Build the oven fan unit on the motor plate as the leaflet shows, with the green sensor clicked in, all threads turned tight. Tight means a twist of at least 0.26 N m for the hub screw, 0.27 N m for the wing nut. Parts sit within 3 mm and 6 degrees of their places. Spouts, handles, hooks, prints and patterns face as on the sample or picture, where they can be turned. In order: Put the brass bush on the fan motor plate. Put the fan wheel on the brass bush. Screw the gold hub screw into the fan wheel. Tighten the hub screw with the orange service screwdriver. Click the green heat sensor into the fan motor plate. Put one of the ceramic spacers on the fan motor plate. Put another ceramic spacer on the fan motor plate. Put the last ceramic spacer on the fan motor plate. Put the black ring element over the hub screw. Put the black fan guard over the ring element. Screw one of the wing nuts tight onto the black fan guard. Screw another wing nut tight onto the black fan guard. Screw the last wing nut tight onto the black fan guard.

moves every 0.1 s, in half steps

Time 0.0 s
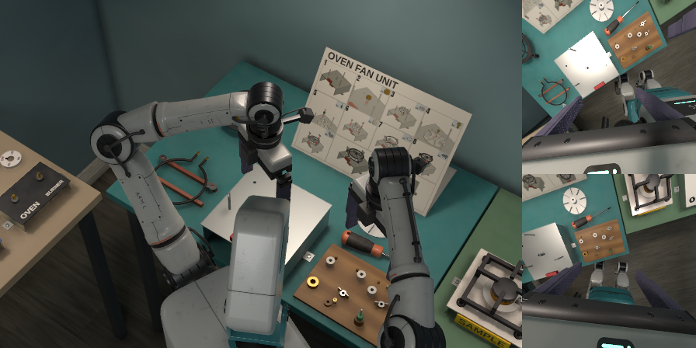C552 R559815451500600500551500414128e563769379 L506811483500600500551500414128e435770485

hold
B500500503
B500500511
B500500521
B500500532
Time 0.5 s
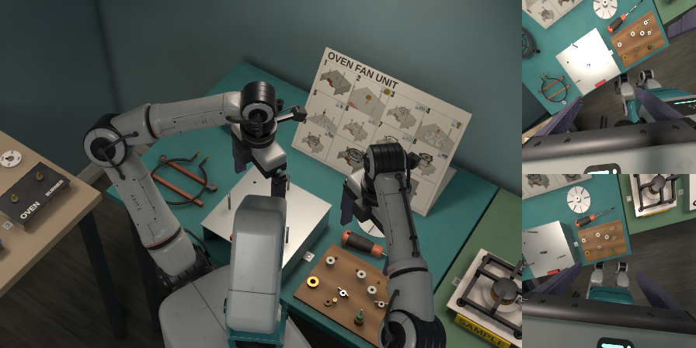C552 R557815454500600500554500416128e563769382 L503811484500600500554500416128e432770483

R499500502 B500500541
L497500501 B500500550
B500500558
B500500565
B500500570
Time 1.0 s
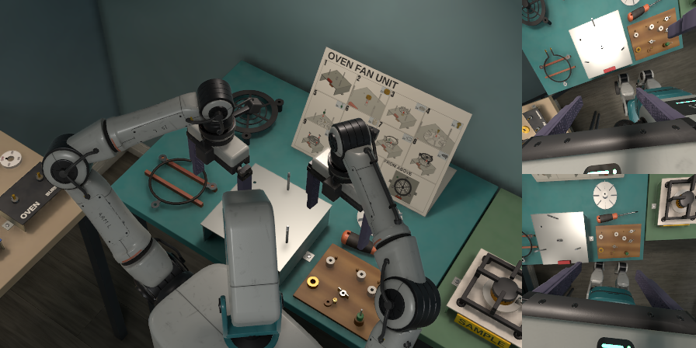C552 R541815468500600500572500431128e564769398 L481811485500600500572500431128e414770470

B500500573
B500500576
R498500499 B500500577
B500500577
B500500575
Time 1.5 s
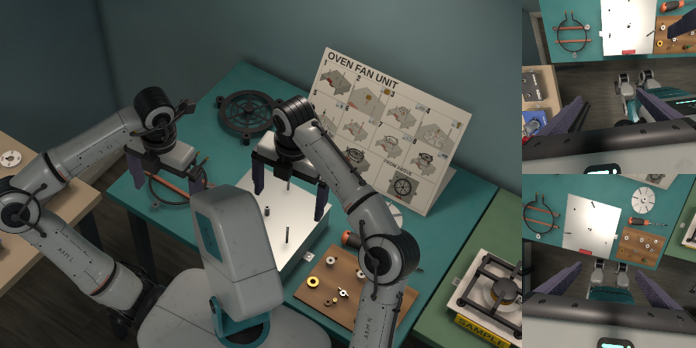C552 R516815480500600500589500455128e558769420 L454811478500600500589500455128e395770445

B500500571
B500500566
B500500560
B500500554
B500500545
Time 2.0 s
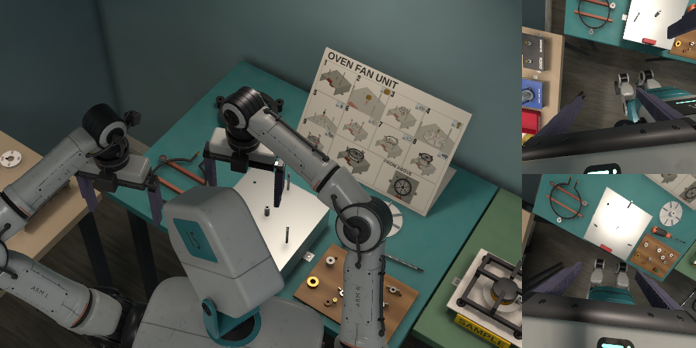C552 R496815484500600500597500475128e549769436 L435811469500600500597500475128e384770421

R502500501 B500500536
B500500526
L502500501 B500500516
R502500501
L502500501
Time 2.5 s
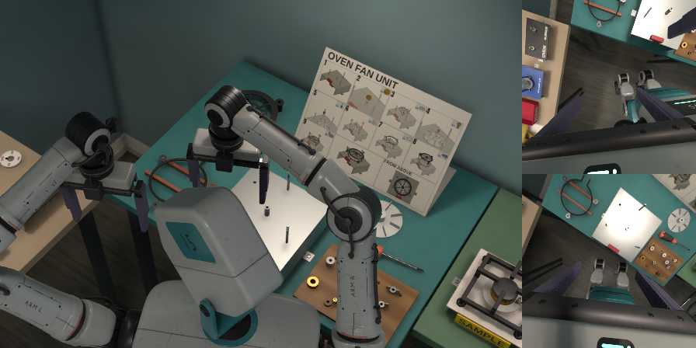C552 R488815485500600500599500484128e545769442 L429811464500600500599500484128e382770411

hold
hold
hold
R518520497500498500460
R537544491500496500460
R553562489500494500460
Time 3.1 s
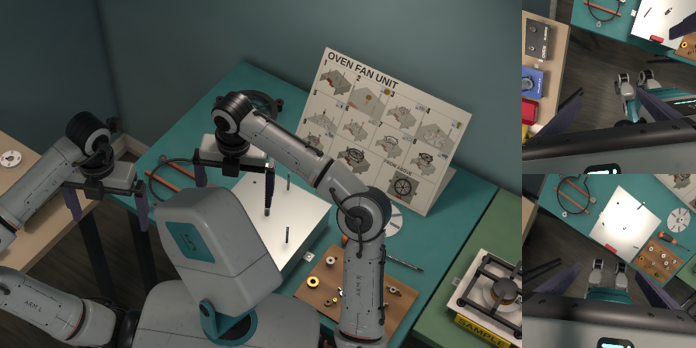C552 R492820484500600500599500485128e552769442 L429811464500600500599500484128e382770412

R561572487500494500500e579506495
R565576487500494500460e578510492
R565576487500492500460e575516495
R565578487498492499460e570522494
R566576485498492499500e566524494
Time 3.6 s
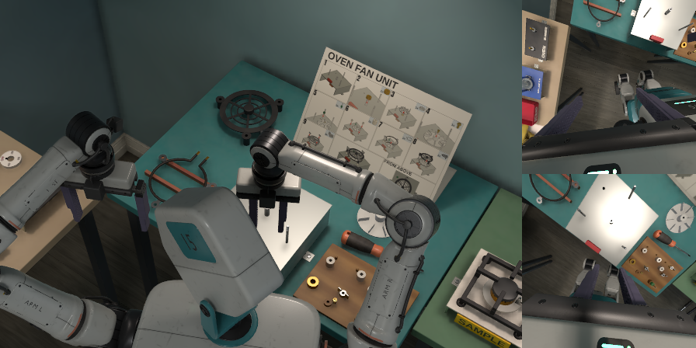C552 R508839481500600501600500491046e573773440 L429811464500600500599500484128e382770412

R565576484498492499500e564526493
R564576486500494500500e562528492
R565576487500494500500e559532490
R564576486500492500500e555534488
R558576487500492500500e546534492
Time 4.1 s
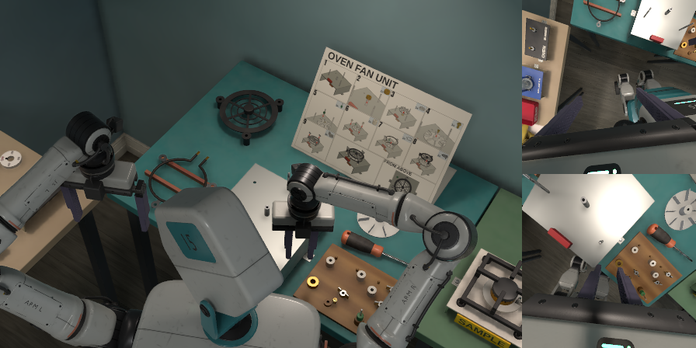C552 R528862476500600500600500499038e591782437 L429811464500600500599500484128e382770412

R547576490
R531570495500498500500
R515562497
R505544499499498497500
R501524498
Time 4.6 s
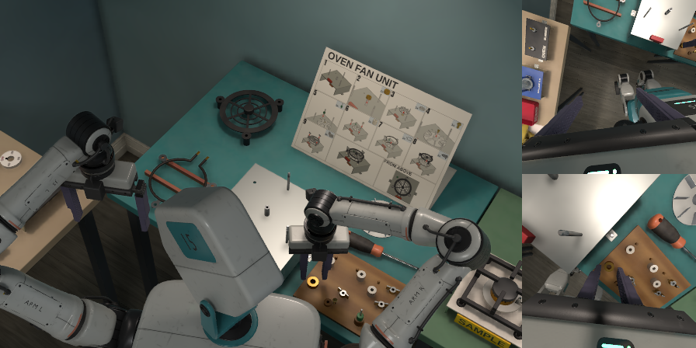C552 R535880475500600500600500502038e597789439 L429811464500600500599500484128e382770412

R500510500500500500500
hold
hold
hold
R500510500
